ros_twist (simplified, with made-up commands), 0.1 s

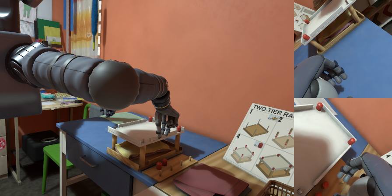R 471 -372 154, 0 0 -100, 97 26 0, 28, tips 15 25 124, 24 68 125, 6 69 125, -10 40 66, -21 39 60. L 555 144 97, 0 0 -100, -1 100 0, 36, tips 15 -22 124, 21 -72 125, 4 -72 125, -12 -73 122, -27 -74 109. Base. Camera -139 -875 432, 70 69 -18, 71 -70 7

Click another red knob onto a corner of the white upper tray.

right_twist: {linear: {x: -0.003, y: -0.005, z: -0.086}, angular: {x: 0.01, y: -0.01, z: -0.18}}
right_gripper: {position: 0.028}
right_thumb: {thumb_x: 0.000, thumb_y: 0.000, thumb_z: 0.000}
right_index: {index_x: 0.000, index_y: 0.000, index_z: 0.000}
right_middle: {middle_x: 0.000, middle_y: 0.000, middle_z: 0.000}
right_ring: {ring_x: 0.000, ring_y: 0.000, ring_z: 0.000}
right_little: {little_x: 0.000, little_y: 0.000, little_z: 0.000}
left_twist: {linear: {x: 0.000, y: 0.000, z: 0.000}, angular: {x: 0.00, y: 0.00, z: 0.00}}
left_gripper: {position: 0.035}
left_thumb: {thumb_x: 0.000, thumb_y: 0.000, thumb_z: 0.000}
left_index: {index_x: 0.000, index_y: 0.000, index_z: 0.000}
left_middle: {middle_x: 0.000, middle_y: 0.000, middle_z: 0.000}
left_ring: {ring_x: 0.000, ring_y: 0.000, ring_z: 0.000}
left_little: {little_x: 0.000, little_y: 0.000, little_z: 0.000}
cmd_vel: {linear: {x: 0.000, y: 0.000}, angular: {z: 0.00}}
